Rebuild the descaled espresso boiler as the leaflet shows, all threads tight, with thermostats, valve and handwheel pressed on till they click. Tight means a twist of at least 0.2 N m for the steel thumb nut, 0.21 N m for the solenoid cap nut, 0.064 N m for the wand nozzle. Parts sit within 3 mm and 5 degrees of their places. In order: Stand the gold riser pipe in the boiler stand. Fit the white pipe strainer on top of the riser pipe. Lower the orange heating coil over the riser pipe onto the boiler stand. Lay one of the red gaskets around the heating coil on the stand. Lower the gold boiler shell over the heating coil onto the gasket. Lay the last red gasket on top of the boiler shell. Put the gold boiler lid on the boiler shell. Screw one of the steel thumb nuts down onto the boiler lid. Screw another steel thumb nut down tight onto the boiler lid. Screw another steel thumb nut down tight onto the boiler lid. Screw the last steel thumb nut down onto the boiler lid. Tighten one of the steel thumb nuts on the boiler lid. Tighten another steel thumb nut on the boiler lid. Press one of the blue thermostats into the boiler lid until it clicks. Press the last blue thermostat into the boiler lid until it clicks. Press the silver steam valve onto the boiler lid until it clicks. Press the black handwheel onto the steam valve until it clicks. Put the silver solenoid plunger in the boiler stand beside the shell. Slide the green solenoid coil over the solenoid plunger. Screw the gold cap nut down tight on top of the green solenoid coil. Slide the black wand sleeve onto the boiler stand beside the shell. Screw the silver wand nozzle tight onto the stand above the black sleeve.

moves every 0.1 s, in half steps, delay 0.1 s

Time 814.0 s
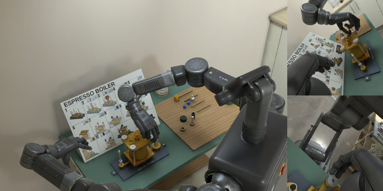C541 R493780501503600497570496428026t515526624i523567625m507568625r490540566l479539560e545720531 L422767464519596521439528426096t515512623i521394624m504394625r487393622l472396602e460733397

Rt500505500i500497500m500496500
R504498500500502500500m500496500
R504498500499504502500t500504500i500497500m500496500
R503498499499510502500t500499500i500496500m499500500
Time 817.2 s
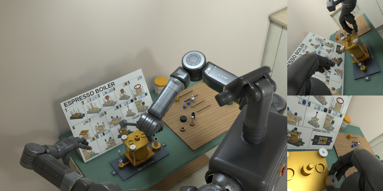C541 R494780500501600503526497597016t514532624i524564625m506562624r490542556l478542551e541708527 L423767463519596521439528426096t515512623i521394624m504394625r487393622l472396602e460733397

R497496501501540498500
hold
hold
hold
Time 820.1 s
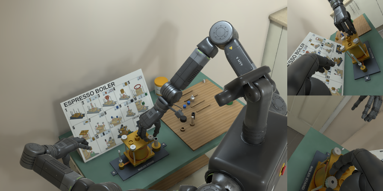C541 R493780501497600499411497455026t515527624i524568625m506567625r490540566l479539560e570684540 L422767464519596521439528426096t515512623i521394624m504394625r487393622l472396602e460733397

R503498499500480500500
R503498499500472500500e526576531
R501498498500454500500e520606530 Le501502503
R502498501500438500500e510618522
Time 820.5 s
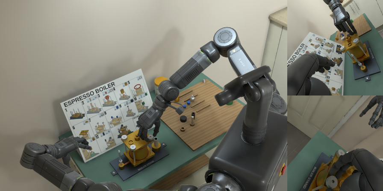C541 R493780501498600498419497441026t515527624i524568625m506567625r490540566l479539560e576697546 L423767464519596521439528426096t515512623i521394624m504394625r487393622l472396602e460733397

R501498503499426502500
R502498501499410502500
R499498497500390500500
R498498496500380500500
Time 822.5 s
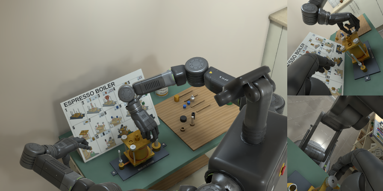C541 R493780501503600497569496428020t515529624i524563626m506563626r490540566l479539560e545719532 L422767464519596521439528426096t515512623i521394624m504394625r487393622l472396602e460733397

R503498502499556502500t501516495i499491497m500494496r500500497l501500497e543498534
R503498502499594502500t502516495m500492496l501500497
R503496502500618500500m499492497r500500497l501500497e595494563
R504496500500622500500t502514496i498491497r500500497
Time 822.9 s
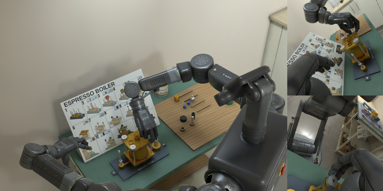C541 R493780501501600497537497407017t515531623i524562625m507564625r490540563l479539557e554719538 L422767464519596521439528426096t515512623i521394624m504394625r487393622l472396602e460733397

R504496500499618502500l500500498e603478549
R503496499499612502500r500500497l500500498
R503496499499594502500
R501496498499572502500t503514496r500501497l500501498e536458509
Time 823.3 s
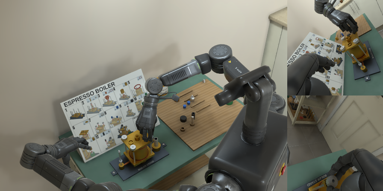C541 R493780501499600497457497410017t514531624i524562625m506563625r490540560l479539554e573715548 L423767464519596521439528426096t515512623i521394624m504394625r487393622l472396602e460733397

R501496498499558502500e514442499
R501496498500554500500
R501496498502552501500r499501499l500501499
R504498498500550500500e494448487
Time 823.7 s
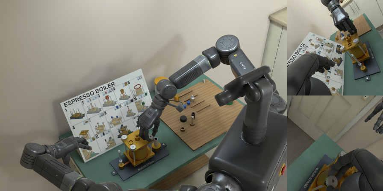C541 R494780501498600498421497439017t515531624i524562625m506563625r491541557l479540552e578704549 L423767464519596521439528426096t515512623i521394624m504394625r487393622l472396602e460733397

R504498498500548500500e501490498
R502498497498546499500r500501499l500501499e507530508
R501496498500546500500
R503498499500548500500
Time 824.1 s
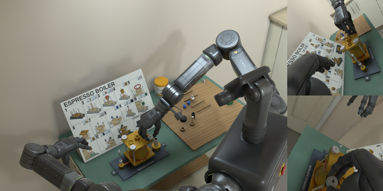C541 R494780501497600499405497468017t514531624i524562625m505562625r490542557l478541551e578700548 L422767464519596521439528426096t515512623i521394624m504394625r487393622l472396602e460733397

R502498497500562500500
R502498497500584500500
R501498498500602500500e435524481
R499498497500614500500
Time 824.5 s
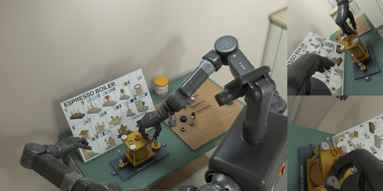C541 R494780501497600500401497512016t514531624i524562625m505563625r490542556l478542551e576708548 L423767464519596521439528426096t515512623i521394624m504394625r487393622l472396602e460733397

R499498497503620499500e387516447
R499498497501624498500
R499498497501624498500e396510432
R499498497501624498500t504516496r500501500e402474421
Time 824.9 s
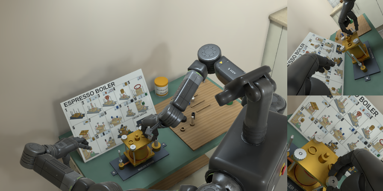C541 R493780500498600502441497581017t514531624i524561625m505562625r490542556l478542551e556712540 L423767464519596521439528426096t515512623i521394624m504394625r487393622l472396602e460733397

R500498500501624498500e414450417
R500496500501624498500e433470427
R500496500501610498500e454488447
R500498500501566498500t505515495
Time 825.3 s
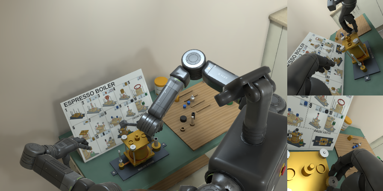C541 R493780500500600503524497597016t514531624i524561625m505563625r490543556l478542551e539706525 L422767463519596521439528426096t515512623i521394624m504394625r487393622l472396602e460733397

hold
R503496499498504499500
hold
Rt505513496i498492498
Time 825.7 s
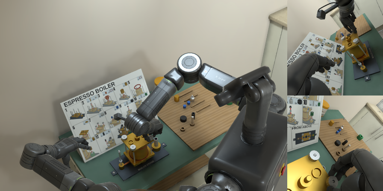C541 R493780500502600504551496586016t514531624i524562625m505563625r490543556l478542551e536706521 L423767464519596521439528426096t515512623i521394624m504394625r487393622l472396602e460733397

Rt502506498i499496499m500497499
R502498501499498502500t499500500i500499500m500501500
R502498501499488502500t499499500i500501500
R503498499500474500500t500498500i500502500m500502500
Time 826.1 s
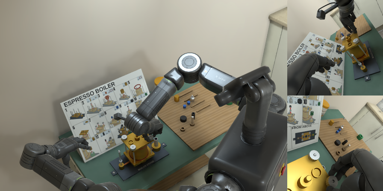C541 R493780500502600503551496586018t514530624i524563625m505564625r490543556l478542551e536706521 L422767464519596521439528426096t515512623i521394624m504394625r487393622l472396602e460733397

R503498499500442500500t500498500m500502500e513476510
R503498499500408500500t500498500i500502500m500502500
R504498500500386500500t500498500
R506498501500380500500i500502500r500499502l500499501e561466551
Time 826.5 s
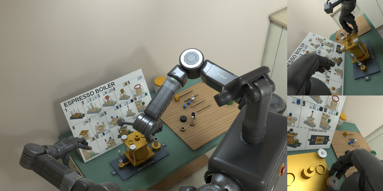C541 R493780500500600504514496599023t514528624i524565625m505566625r490543556l478542551e540702524 L422767464519596521439528426096t515512623i521394624m504394625r487393622l472396602e460733397

R506498501500380500500r500498503l500498504
R504498500500378500500t501499500m501500500r500497504l500499503e589470562
R504498500500378500500i500501500m501501500r500499506l501499505
R503496502499380502500r500499505l501499504e604488557
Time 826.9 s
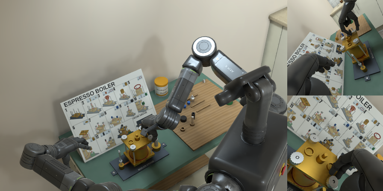C541 R493781500498600503434497575025t514527624i524567625m505567625r490541559l478540554e554696535 L423767464519596521439528426096t515512623i521394624m504394625r487393622l472396602e460733397

R503498502497386501500r500500504l501499504
R502498504498392499500e562468517
R501498503499410502500r500500502l500500502e526450492
R498494503498442503500
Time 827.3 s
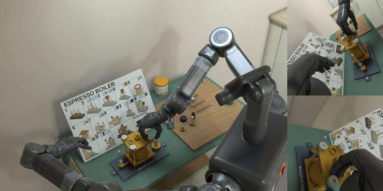C541 R494781500498600500400498503027t515526624i524567625m506568625r490540565l479539558e571692543 L423767464519596521439528426096t515512623i521394624m504394625r487393622l472396602e460733397

R497496501499470502500
R500498500500480500500
R502500501500480500500e485476482
R502498501500482500500e487482486
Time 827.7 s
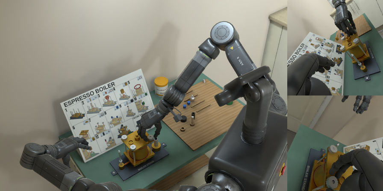C541 R494780500497600499404497472027t515526624i524567626m506568625r490540566l479539560e570683539 L423767464519596521439528426096t515512623i521394624m504394625r487393622l472396602e460733397

R502498501500482500500e492490491
R500498500500482500500e499506502
R500498500500482500500
R501498498500480500500
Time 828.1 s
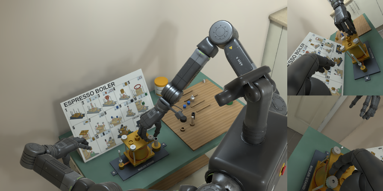C541 R493780501497600499409497459027t515526624i524567625m506568625r490540566l479539560e569681538 L423767464519596521439528426096t515512623i521394624m504394625r487393622l472396602e460733397

R504498498500478500500
R504498500500480500500
R503498499500478500500e521566528
R501498498500462500500e519592531
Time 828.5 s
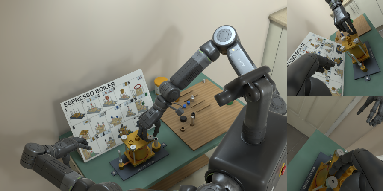C541 R494780501497600498415497447027t515526624i524567626m506568625r490540566l479539560e574693545 L423767464519596521439528426096t515512623i521394624m504394625r487393622l472396602e460733397

R500498500500442500500e514612524
R503502502499432502500e494602510
R501496503499418502500
R501500498500398500500
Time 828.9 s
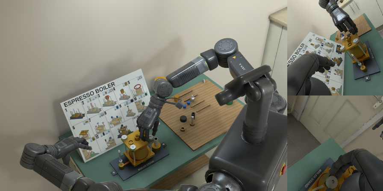C541 R493780501498600497439497421027t515526624i524567626m506568625r490540566l479539560e577712549 L423767464519596521439528426096t515512623i521394624m504394625r487393622l472396602e460732397

R497494498501384503500e407530461
R498498496500378500500
R498496496502378501500e391506436
R500498496502378501500e395490429
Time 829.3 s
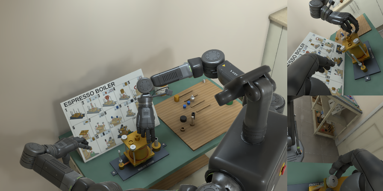C541 R493780501500600496512496401027t515526624i524567626m506568625r490540566l479539560e560720542 L422767464519596521439528426096t515512623i521394624m504394625r487393622l472396602e460733397

R501496498502402501500
R500496500503450499500
hold
R503498502503498499500
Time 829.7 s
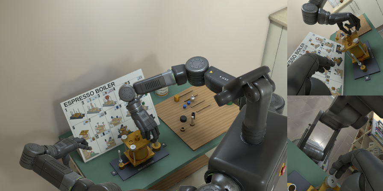C541 R493780500502600496569496428027t515526624i524567626m506568625r490540566l479539560e545719532 L422767464519596521439528426096t515512623i521394624m504394625r487393622l472396602e460733397

hold
Rt500502500i500497500m500497500
Rt500504500i500494500m500495500
Rm500495500
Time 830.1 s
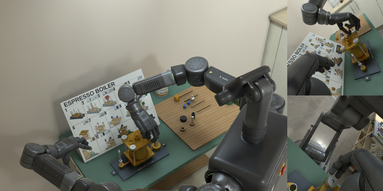C541 R493780501503600497570496428026t515526624i524567626m506567625r490540566l479539560e545719531 L422767464519596521439528426096t515512623i521394624m504394625r487393622l472396602e460733397

R502498501500502500500t500504500i499499500m500495500
R502498501500504500500t500501500m500495500
R502498501500510500500t500502500i499496499m500499499
R502500501500524500500t501507498i499492498m500496498r500500498l500500498
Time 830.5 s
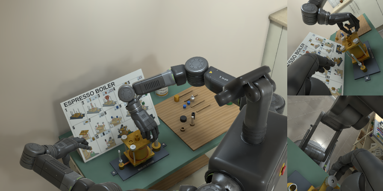C541 R493780501503600497569496427020t515530624i524565626m506563626r490540566l479539560e545719531 L423767464519596521439528426096t515512623i521394624m504394625r487393622l472396602e460733397

R503500502501560503500t501513496i499490497m500494497r500500497l501500497e544498536
R505498503501598503500t502516495i499489497m499492497
R505498503500618500500r500500497l501501497e597490564
R505498503498622499500t503514496i498490497r500500497
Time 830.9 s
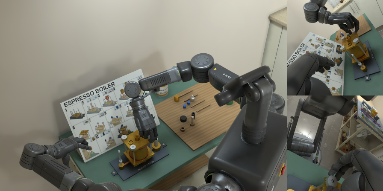C541 R493780501501600498535497407016t514531624i524563626m506562625r490540563l479539557e554719538 L422767464519596521439528426096t515512623i521394624m504394625r487393622l472396602e460733397

R504498500500618500500m500493497l500500498e598478546
R504498500499616502500t504514496r500500497l500500498e589462534
R504498500499594502500
R504498500499570502500r500501497l500501498
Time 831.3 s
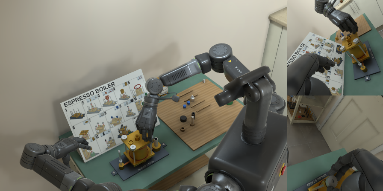C541 R493780501499600497454497411016t514531624i524563626m506562625r490540560l479540554e573714548 L423767464519596521439528426096t515512623i521394624m504394625r487393622l472396602e460733397

R503498499502556501500e514448499
R504498498502552501500e500426488
R504498498500550500500r499501499l500501498
R504498498500548500500t503509497i499493498m500496498e488438481
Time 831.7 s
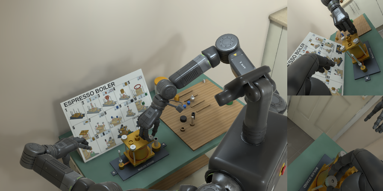C541 R493780501497600498420497440016t514531624i524563626m506561625r490541557l479541552e578702548 L423767464519596521439528426096t515512623i521394624m504394625r487393622l472396602e460733397

R504500498500544500500t503510497i498492498e495480493
R504500498500544500500t504512496i498491497m500495497r500501499e507524508
R504498498500544500500t504514496m500494497e512558519
R503498499500544500500t504515496i499490497m500493498r500502499 Le503496502
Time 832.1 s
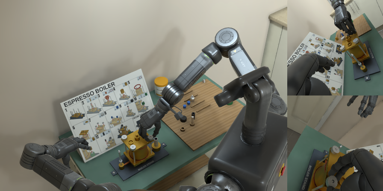C541 R494781501497600499405497468017t514531624i524563626m506562625r490542556l478542551e577697547 L422767464519596521439528426096t515512623i521394624m504394625r487393622l472396602e460734397

R504500498500552500500
R502500497500574500500t504513496i498491497m500494498
R502498497500594500500t504513496i498490497
R502498497500610500500t504514496m499493497e416524470
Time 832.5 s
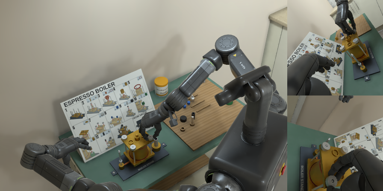C541 R494780501497600500400497506016t514531624i525563626m506562625r490543556l478542551e576707548 L423767464519596521439528426096t515512623i521394624m504394625r487393622l472396602e460733397

R499498497500620500500
R499498497501624498500e388520443
R499500497501624498500e392520434
R499500497502624497500t505516495m500495498e398486424
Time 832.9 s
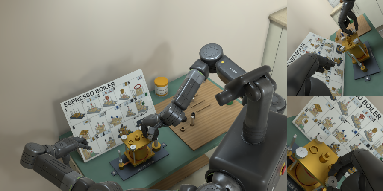C541 R494780501497600502436497577016t514530624i524562625m505561625r490543556l478542551e558712541 L423767464519596521439528426096t515512623i521394624m504394625r487393622l472396602e460733397

R499498497501624498500e410452416
R498498499501626498500e424468423
R498498499501620498500e447488440
R500498500499580497500
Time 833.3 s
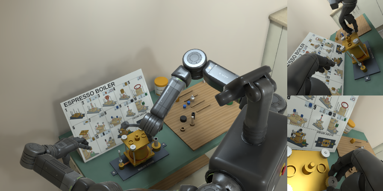C541 R493781501500600503518497598016t514530624i524562625m505561625r490543556l478542551e540707526 L423767464519596521439528426096t515512623i521394624m504394625r487393622l472396602e460733397

R500498500498536499500e487496483
hold
hold
hold
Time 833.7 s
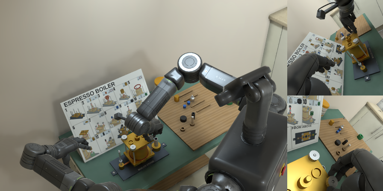C541 R493781500501600503551496586016t513531624i524562626m505561625r490543556l478542551e536706521 L423767464519596521439528426096t515512623i521394624m504394625r487393622l472396602e460733397

Rt503509498i499495499m500496499
R500498500498496499500t500501500i500499500m500499500
R500498500498484499500t500499500i500501500m500501500
R503498499498466499500t501498500i500501500m500502500
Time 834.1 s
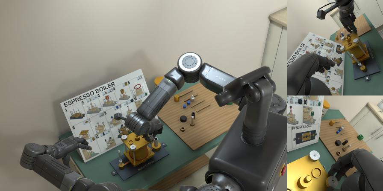C541 R493780501502600503549496587018t513530624i525563626m505562626r490543556l478542551e536706521 L423767464519596521439528426096t515512623i521394624m504394625r487393622l472396602e460733397

R503498499500432500500t501498500i500502500m500502500
R504498500500400500500t501498500i500503500m500502500e537466532
R505498499500382500500t500498500m500502500
R505498499500378500500t500499500e564462550
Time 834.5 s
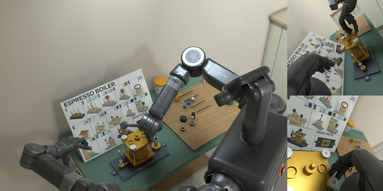C541 R493780501500600504498496600023t514527624i525565626m505565626r490543556l478542551e540702525 L422767464519596521439528426096t515512623i521394624m504394625r487393622l472396602e460733397

R506498501500378500500
R505498503500378500500i500502499m500501499r500498504l500499504e592478561
R503498502498380499500t501500500i499501499m501501499r500499503l500499503
R503498502497380501500i499501500m501501500r500498506l501498506e603490554
